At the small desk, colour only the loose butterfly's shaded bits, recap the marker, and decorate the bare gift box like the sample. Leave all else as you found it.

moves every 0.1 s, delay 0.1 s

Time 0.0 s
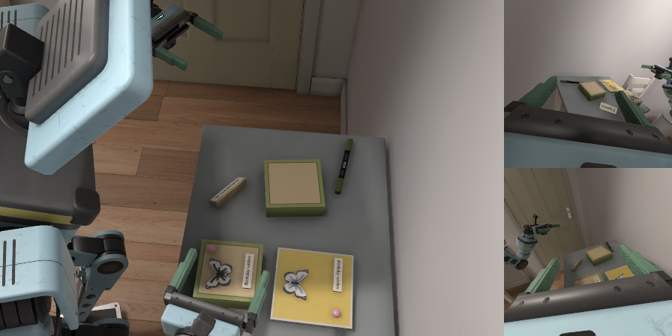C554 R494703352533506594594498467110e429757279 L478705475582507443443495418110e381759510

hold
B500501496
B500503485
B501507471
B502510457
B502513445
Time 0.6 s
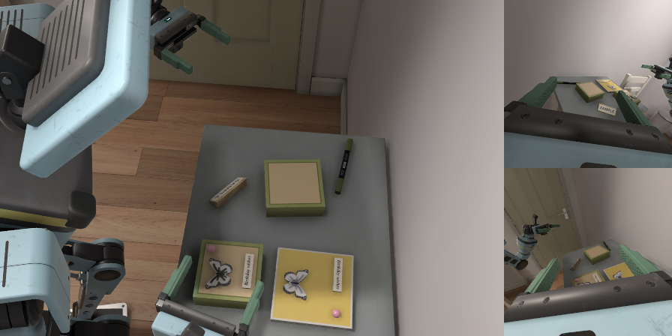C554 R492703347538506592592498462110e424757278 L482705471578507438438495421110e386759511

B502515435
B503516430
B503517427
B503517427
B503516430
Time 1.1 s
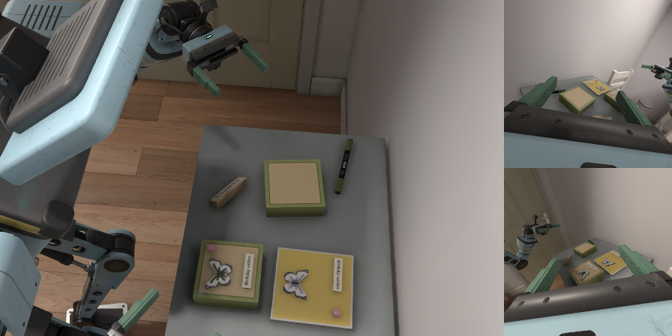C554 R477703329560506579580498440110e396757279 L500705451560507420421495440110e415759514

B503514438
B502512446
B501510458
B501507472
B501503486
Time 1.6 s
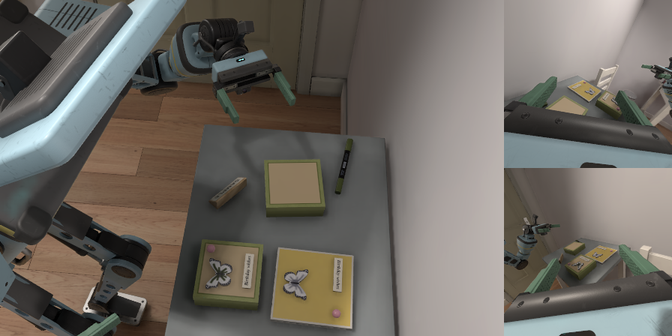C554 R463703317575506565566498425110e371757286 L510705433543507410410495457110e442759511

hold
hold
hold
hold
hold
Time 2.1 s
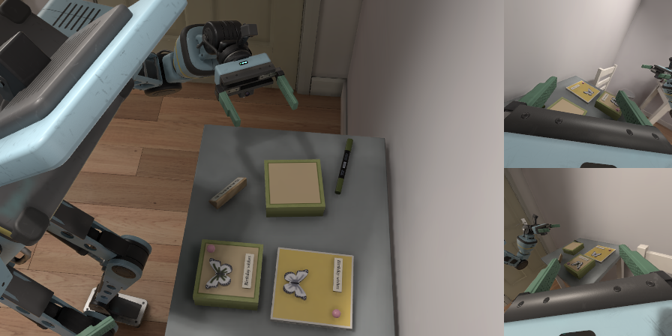C554 R462703317576506564565498424110e369757287 L510705431541507409409495458110e445759510

hold
R508502507499498501460 L508506503503502500460
R517505515497496502460 L516513506507505500460
R527508523495493502460 L525521510511508501460
R533509529494491503460 L530524512513509501460
R536510532493491503460e545486484 L531525513513510501460
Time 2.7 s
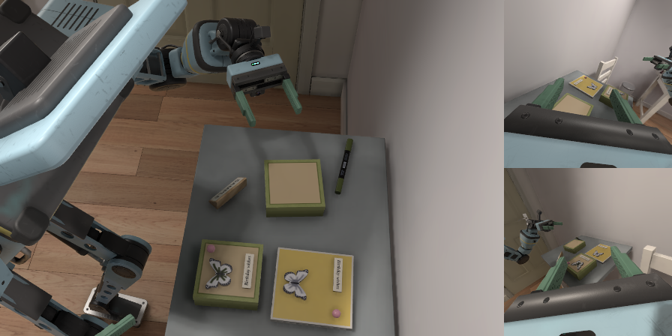C554 R468705323572511569569497428074e375754282 L516710433535515408407498464079e449755513

R537511533493491503470e551490492 L530525513512510500466
R538511534493490504500e555492499 L532526514513510500500
R539511534493490504500e557492506 L534527515513510501500
R539511533494491503500e555494512 L534527516513510501500
R538511534494491503500e554494517 L533527516512511501500
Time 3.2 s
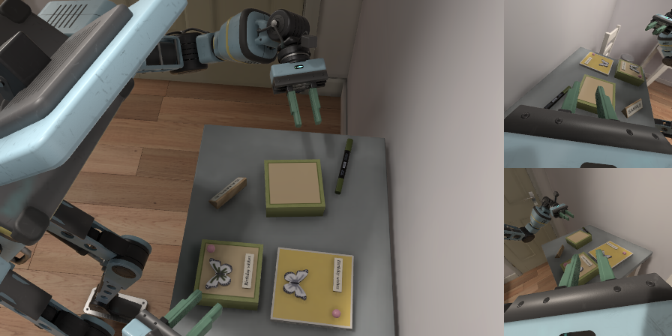C554 R489711341557525578582493443030e402748279 L533724440516538409401503484030e464744515

R538510534494490503500 L532525516512511501500
R538510534494489503500 L530524515512511501500
R536510533494489503500 L530524515512511500500
R534509530494491503500 L530524515511511500500
R526507523496493502500 L524520512509508501500
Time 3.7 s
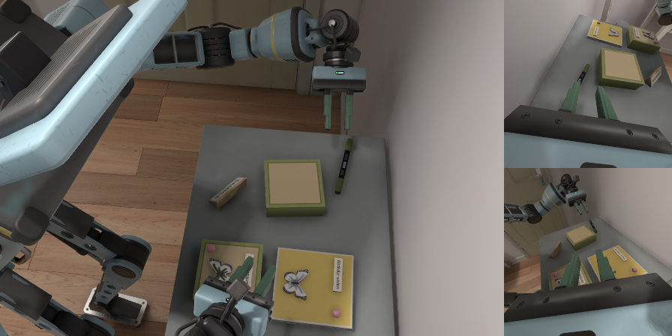C554 R509717359539537584592493461030e430743290 L550738448495557418400503508030e481733506

R518504516497495501500 L517514509507506501500
R508502508 L508507505
hold
R500500500
hold
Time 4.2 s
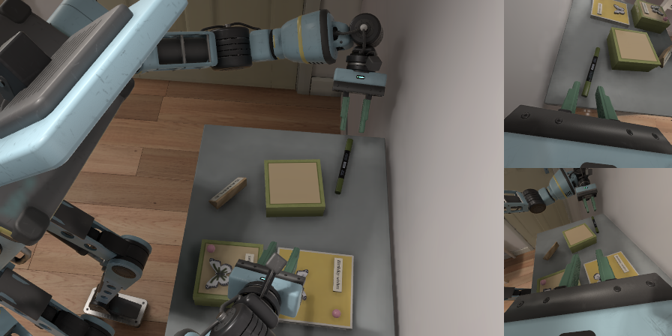C554 R517720367532542585595493468030e439739296 L558744451486564425402500518030e490727499

hold
hold
L500508495500501500497
L499516491499502500497
L498518490
L498514493
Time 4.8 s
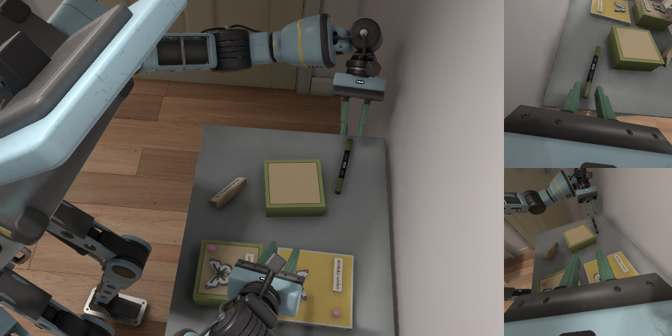C554 R517720367532542585594493468030e439739296 L557747449485564424402500519027e490728498

L499511495500501500500
L500509498
hold
hold
L500500500500500500480
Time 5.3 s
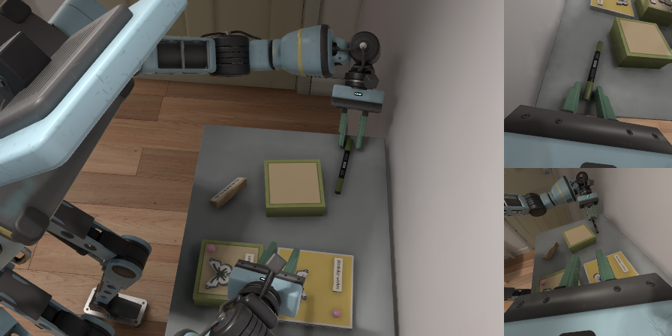C554 R517720367532542585594493468030e439739296 L557753447484564424402500521027e489730497

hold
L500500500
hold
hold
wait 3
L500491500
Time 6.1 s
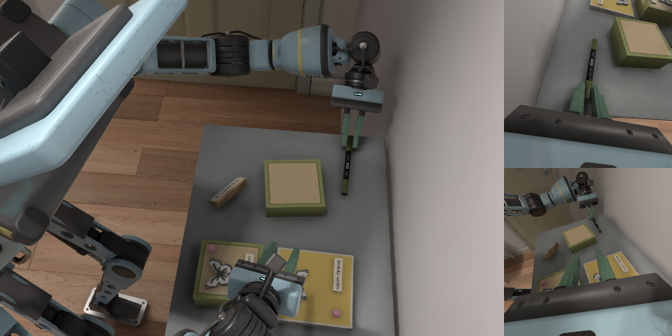C554 R517720367532542585594493468030e439739296 L557753447484564424402500521013e489730497

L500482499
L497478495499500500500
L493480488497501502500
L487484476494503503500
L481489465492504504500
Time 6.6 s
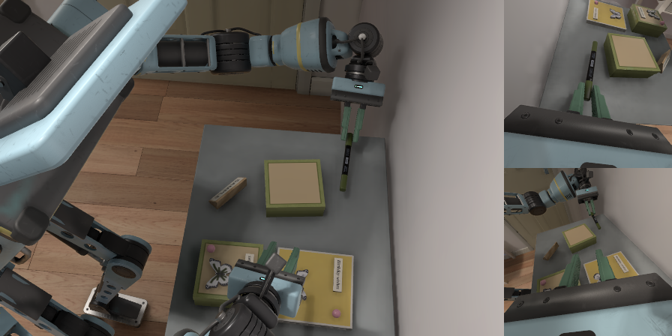C554 R517720367532542585594493468030e439739296 L555743444483561423402499521014e490729497

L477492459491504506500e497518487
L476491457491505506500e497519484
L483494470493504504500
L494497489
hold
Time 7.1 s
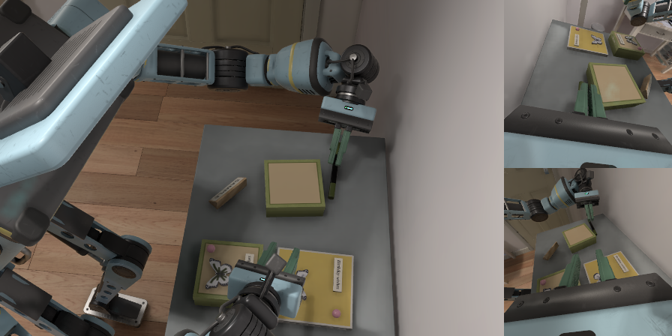C554 R517720367532542585594493468030e439739296 L545739426473549417404495529004e489736491

hold
hold
L502500508502499499524
L504501517504498498500
L507501527506497497500
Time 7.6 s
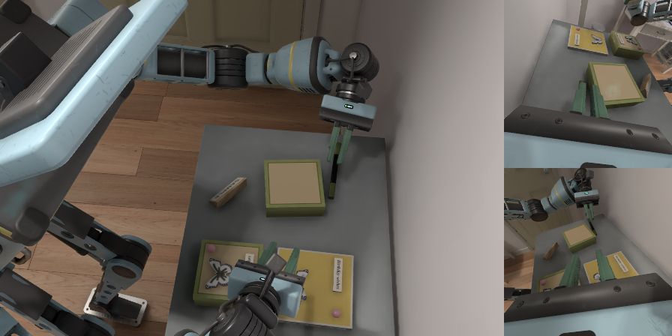C554 R517720367532542585594493468030e439739296 L545739428474550418404496528017e488736492

L509503533507497496500
L509508534507496496500
L508513530507496496500
L506514523506497497500
L504511515504499498500
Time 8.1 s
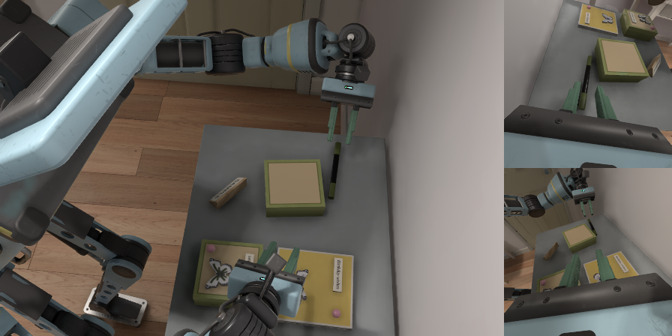C554 R517720367532542585594493468030e439739296 L550743444483562423402499521028e486732500

L502506507502499499500
hold
hold
L500500500
L500501500
L499507497
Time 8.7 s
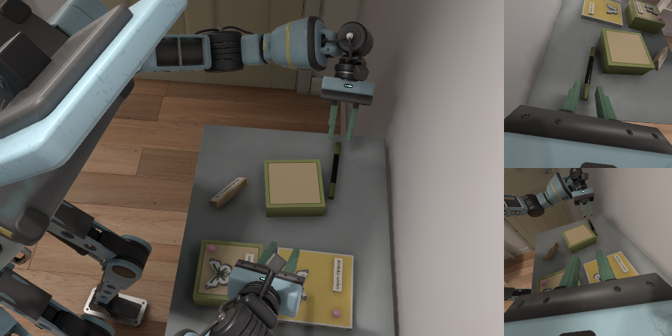C554 R517720367532542585594493468030e439739296 L550745447485564424402500520028e485732502

L499514495
L499515494
L499511496
L499509498500501499500
L500507499
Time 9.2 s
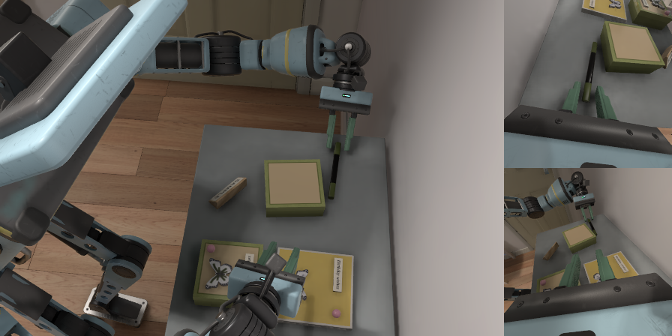C554 R517720367532542585594493468030e439739296 L550751445485564424402500520028e484734501

L500504500
hold
hold
L500500500501500500479
hold
hold
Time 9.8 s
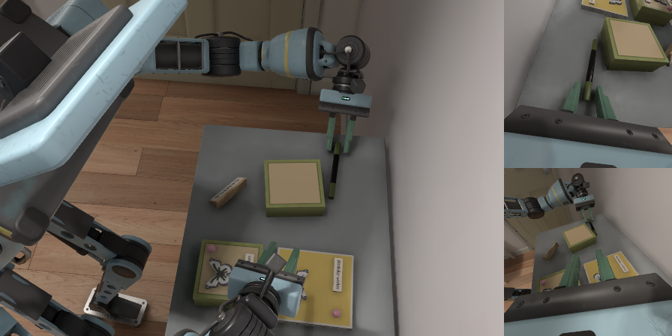C554 R517720367532542585594493468030e439739296 L550753445485564425402500520020e484735501

hold
hold
hold
L500491500
L500481499499500501500
L497475493498500501500
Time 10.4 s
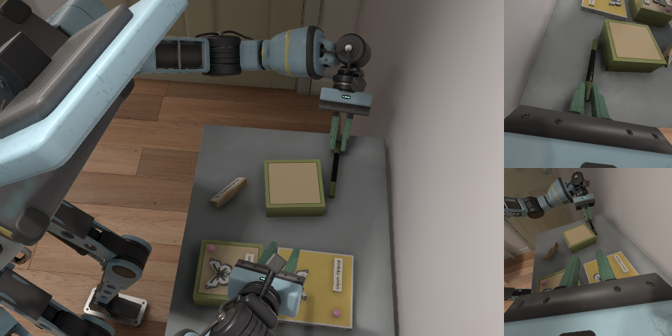C554 R517720367532542585594493468030e439739296 L550750445485564425402500520013e484734501

L493474485496502502500
L488475473493504504500
L483477461490505506500e505509482
L480482455489505506500e503515478
L479488453489505506500
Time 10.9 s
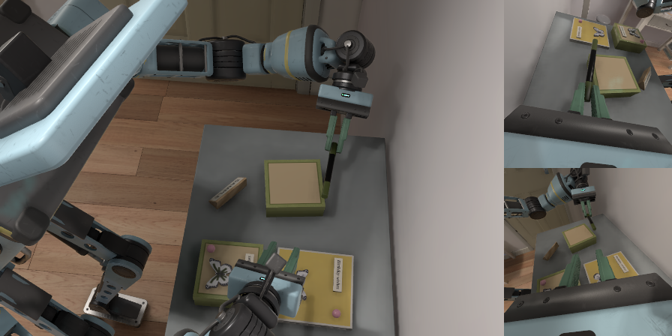C554 R517720367532542585594493468030e439739296 L544737431476554419404496526013e487734497

L478493451489505507500
L477496451490505507500
R501502503 L478497453489506506500
R502504506 L480498457489505506500
R503505507 L485499466492504505500
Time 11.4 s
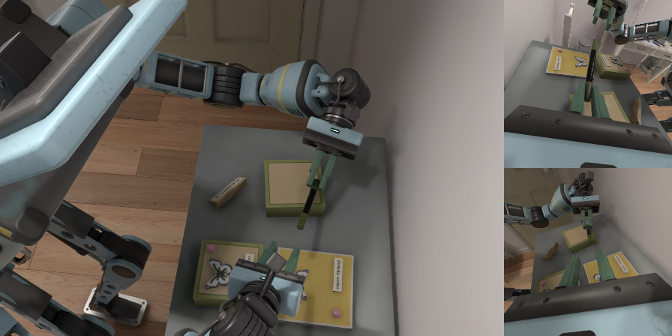C554 R517720367532542585594493468030e439739296 L532734406462534414407492537013e487743484

R502504506 L490499477495503503500
R501502504 L495499489497501501500
hold
hold
hold
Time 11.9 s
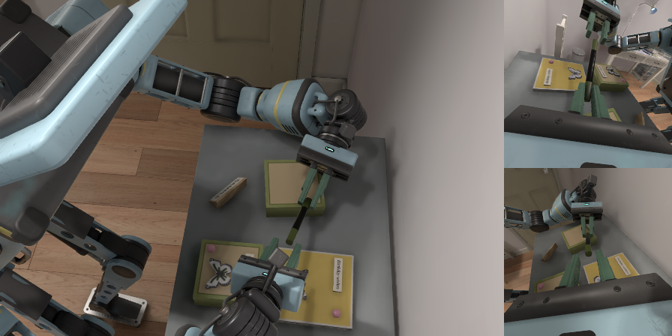C554 R518722370532542585594493468030e440739298 L528733397459526413409491540013e486747478

R503504508500499501500
R506508516
R509510523
R510511524
R508511522
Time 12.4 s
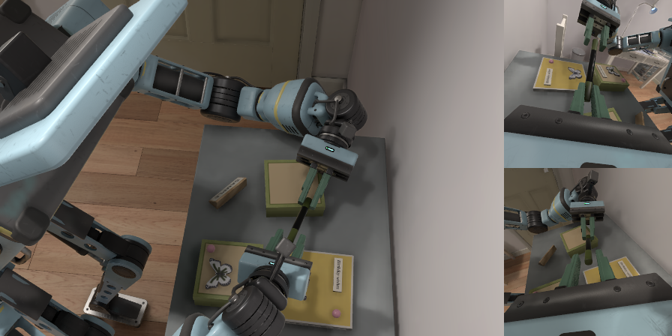C554 R521725377531542585595494469030e442740302 L528734397459526413409491540013e486747478

R506508517
R503504509
hold
R500500500
R500500500501500500477
hold
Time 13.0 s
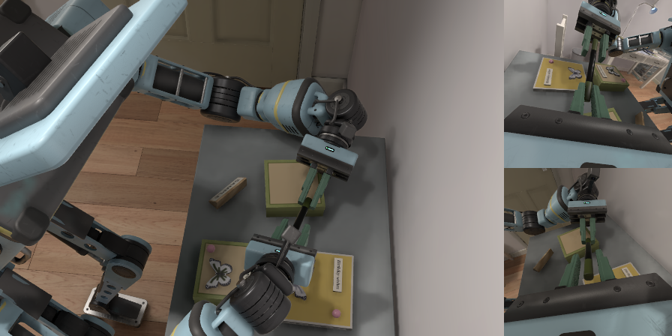C554 R523728383531542585595493469030e445741306 L528734397459526413409491540013e486747478

R500500500500500500500
hold
hold
hold
R498498496
R497496492
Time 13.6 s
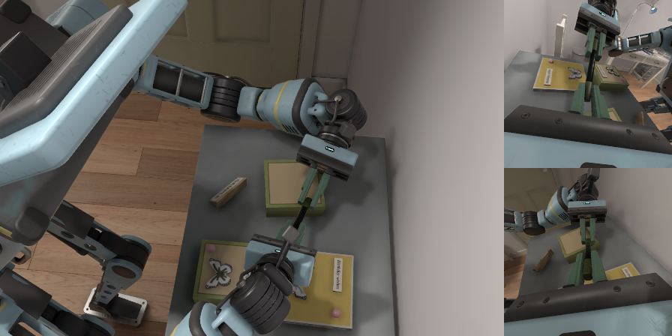C554 R523728383531542586595494469013e445741306 L528733397458526413409491541013e486747478

R496495488
R495493486
R494491481
R492489474
R492490465498501502500
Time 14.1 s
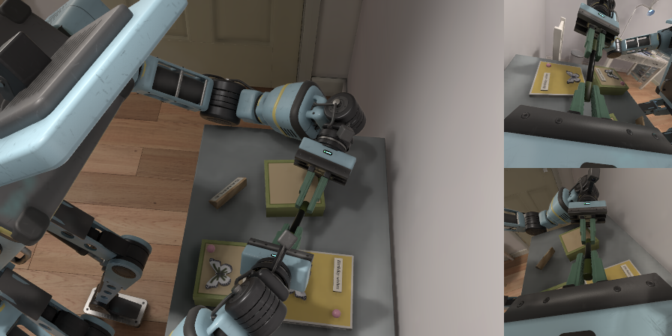C554 R521726378532542585595494468013e443741304 L527733396458526413409491541013e486747477

R495500470495502504500
R498508468493504506500
R500512464492505507500
R500513462491505507500
R500514463491505507500
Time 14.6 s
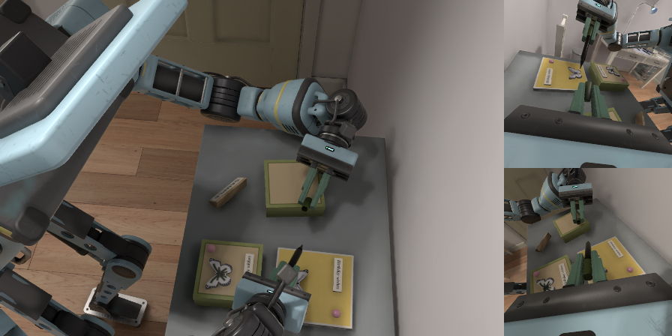C554 R519728359532553578593499463013e439736293 L528734397459526413409491540013e486747478

R500513467492505507500
R500512474493504506500
R500513484495503504500
R500513493e496506500
R500509498500500500500
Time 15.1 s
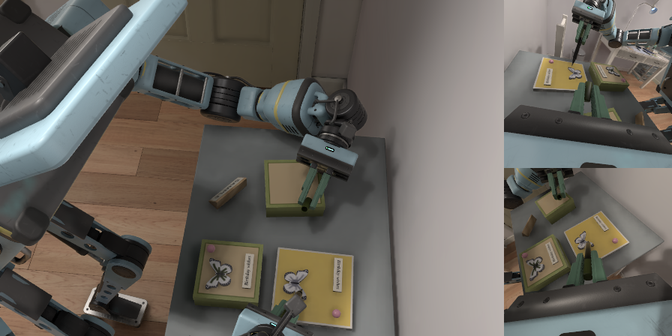C554 R519735346531566569590503456013e436732287 L528734397459526413409491540013e486747478

hold
hold
hold
R501500501
R502501502
R501502502
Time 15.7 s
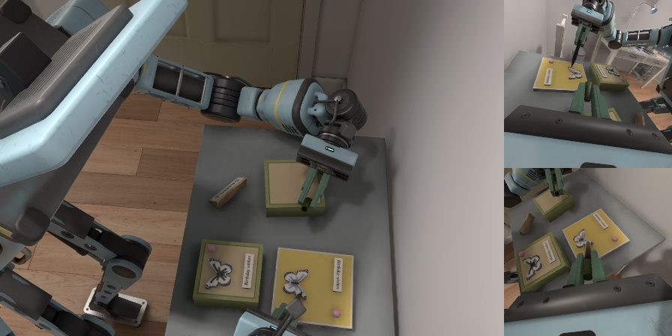C554 R519736346531565569590503457013e435734288 L528734397459526413409491540013e486747478

R500503501
R500503500
hold
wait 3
R500501500
hold
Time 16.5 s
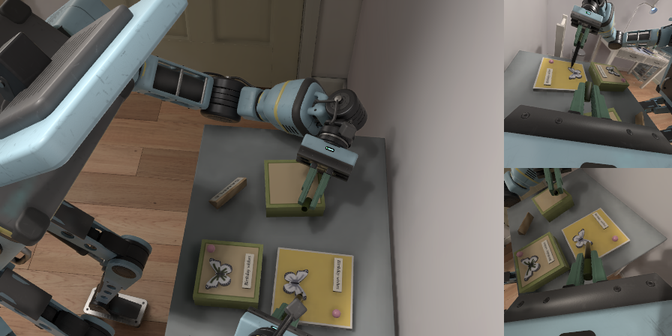C554 R519737346531565569590503457013e435734288 L528734397459526413409491540013e486747478

hold
R500500502
R499500503
R499500504
R498500504
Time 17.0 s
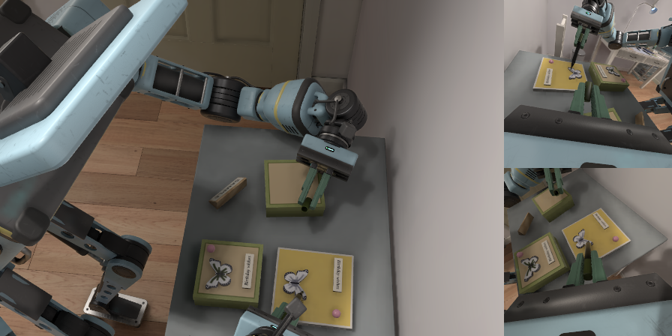C554 R519738347531565569590503457013e435735288 L528734397459526413409491540013e486747478

R498500505
R498501504
R498501504
R497500504
R497500504
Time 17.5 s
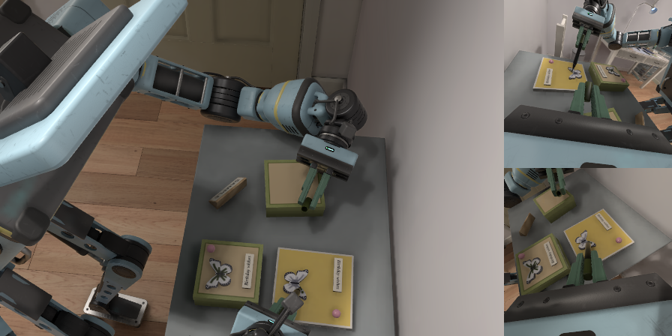C554 R518738349531565569590502457013e435735289 L528734397459526413409491540013e486747478

R498500504
R498501503
R497501502
R498500498
R500500496
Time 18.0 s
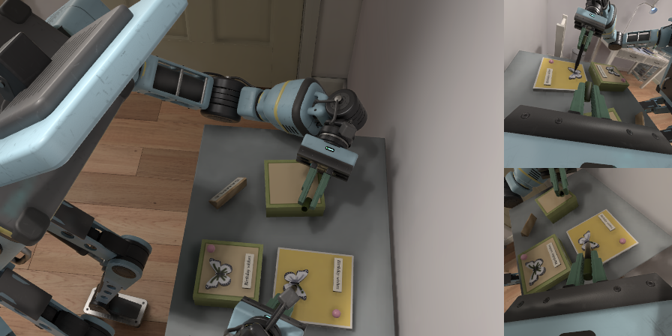C554 R517738350532565569590502457013e435736289 L528734397459526413409491540013e486747478

R501500495
R500500496
R500500496
R500501496
hold
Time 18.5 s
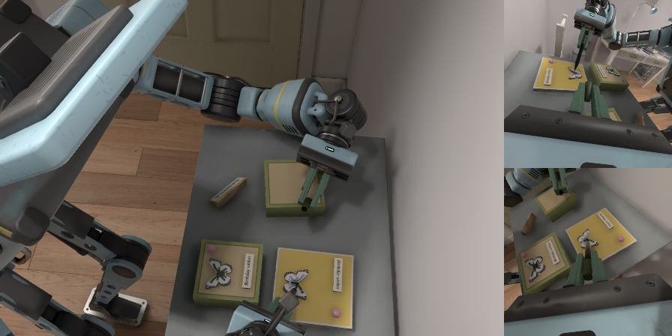C554 R517737348531565569590503457013e434736288 L528734397459526413409491540013e486747478

R500500499
R500496500
R500493500
R500494500
hold
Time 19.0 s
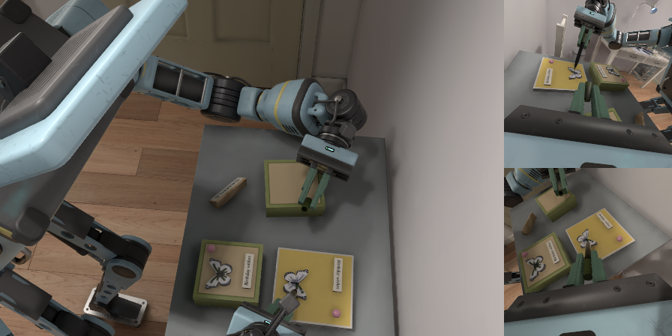C554 R517736348531565569590503457013e435735288 L528734397459526413409491540013e486747478

hold
hold
R499502499
R499505499
R499505499
R500504500
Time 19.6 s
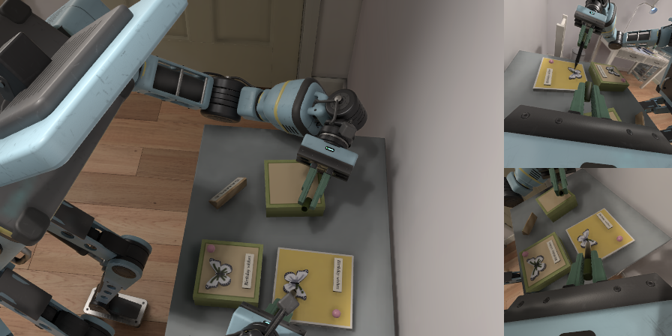C554 R517737347531565569590503457013e434735287 L528734397459526413409491540013e486747478

R500503501
R500501503
R499501504
R500501505
R500501505
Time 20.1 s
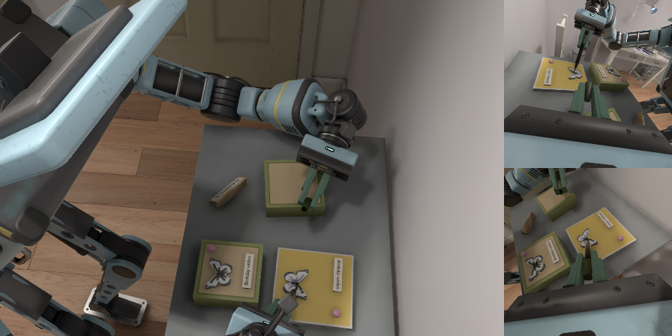C554 R517737348531565569590502457013e434736288 L528734397459526413409491540013e486747478

R500501504
R501501502
R502501500
R503501498
R503501497
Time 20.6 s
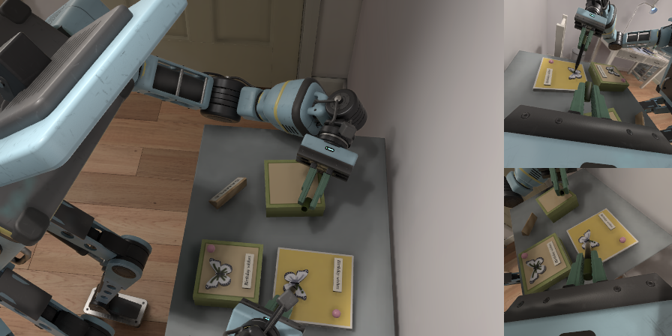C554 R517738350531565569590503457013e434736288 L528734397459526413409491540013e486747478

R503501496
R503500495
R503500495
R503500495
R502501496
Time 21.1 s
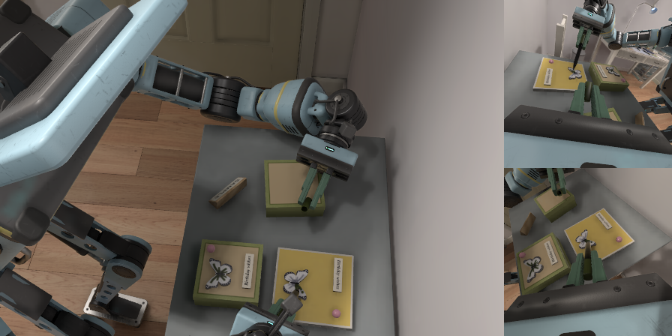C554 R518738348531565569590503457013e435735288 L528734397459526413409491540013e486747478

R502501496
R501500496
R501500496
hold
hold
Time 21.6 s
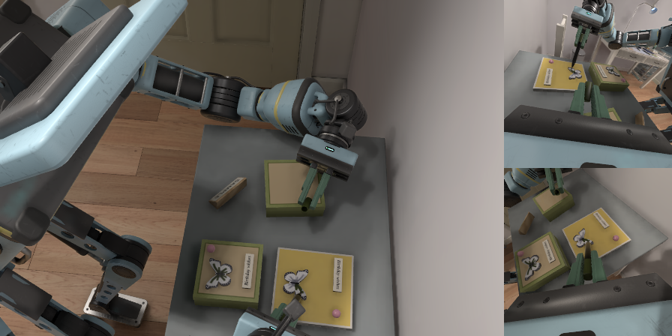C554 R519738346531565569590503457013e435735288 L528734397459526413409491540013e486747478

R501498500
R499495500
R494495503
R489498505
R487500506
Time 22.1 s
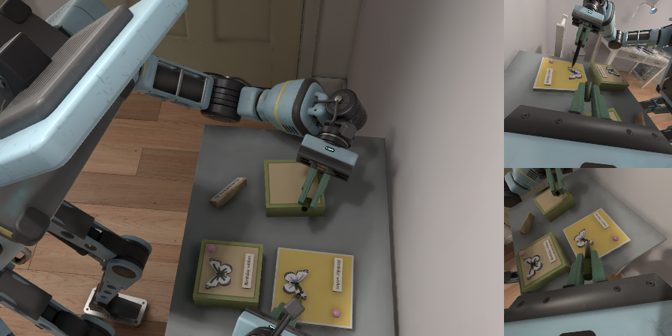C554 R518736346531565569590503457013e435734287 L528734397459526413409491540013e486747478

R488501505
R492502503
R497502501
R500503500
R501504500
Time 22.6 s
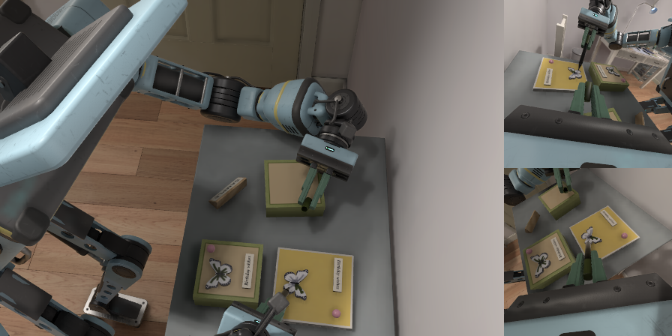C554 R513737348531565569590503457013e432736286 L528734397459526413409491540013e486747478

R502502502
R503501503
R504501503
R504501503
R504501502
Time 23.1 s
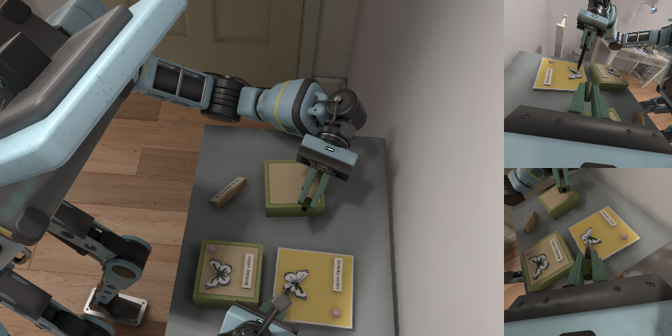C554 R514738349531565569590503457013e432736287 L528734397459526413409491540013e486747478

R504501501
R503501502
R501501503
R498501503
R496501501
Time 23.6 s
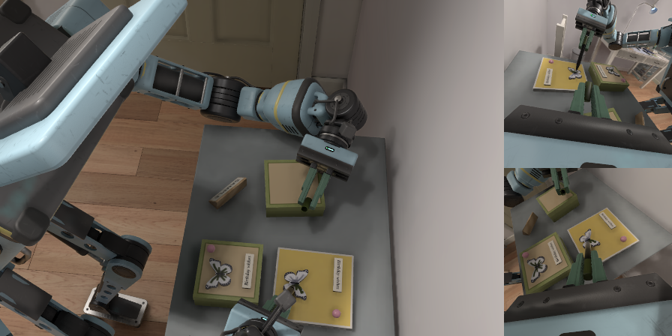C554 R516738350531565569590503457013e434736288 L528734397459526413409491540013e486747478

R495501500
R495501499
R495501499
R496501498
R497501499
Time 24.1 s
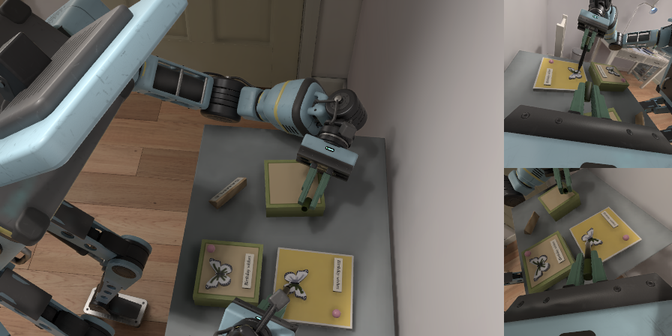C554 R514738350532565569590502457013e432737287 L528734397459526413409491540013e486747478

R499500499
R499497500
R500493500
hold
R500497500
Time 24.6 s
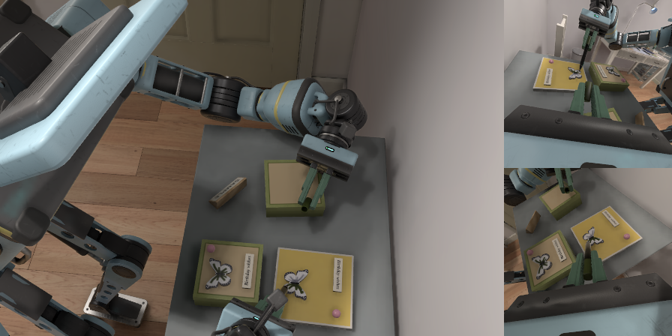C554 R513736349531565569590503457013e432736286 L528734397459526413409491540013e486747478

hold
hold
R501501505
R502503510
R501503508
R500503503
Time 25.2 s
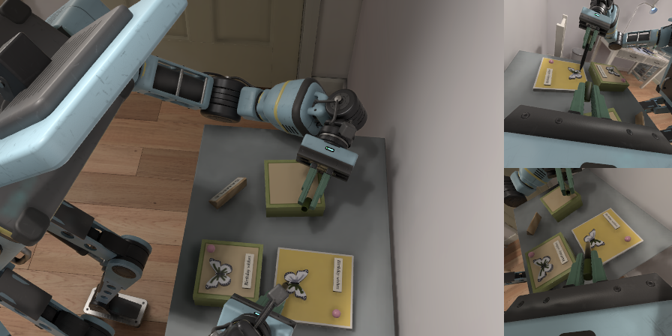C554 R513736352531565569590503457013e433736287 L528734397459526413409491540013e486747478

R500503500
R501504500
R502503499
R503501498
R504501497
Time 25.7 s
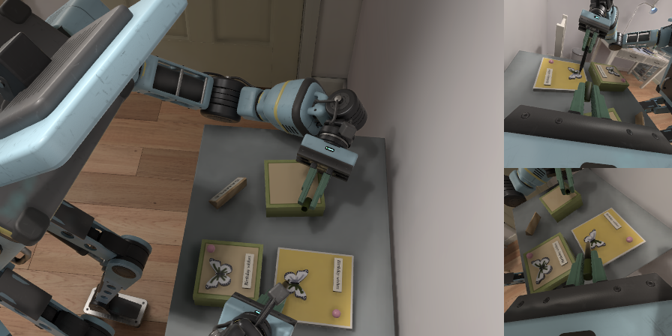C554 R513738352531565570590503457013e433737287 L528733397459526413409491540013e486747478

R505501497
R505501498
R505501499
R504501501
hold
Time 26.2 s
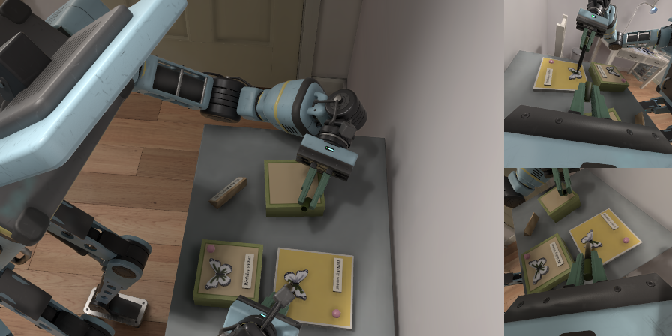C554 R516738351531565570590503457013e434736288 L528734397459526413409491540013e486747478

R500501502
R497501502
R496501503
R496501504
R496501505
